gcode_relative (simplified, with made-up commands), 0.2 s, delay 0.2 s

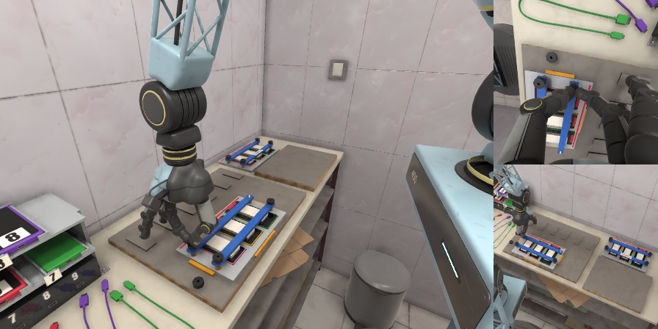R 573 71 77, -1 1 -100, 100 -4 -1, 0, tips 0 -13 176, 30 97 175, 0 9 178, -30 96 176. Camera 309 418 447, 33 -84 -43, -93 -37 1

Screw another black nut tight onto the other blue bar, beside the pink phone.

G91 G1 X-0.5 Y-1.5 Z0.0 A0.1 B-0.4 C-22.4 S0.0
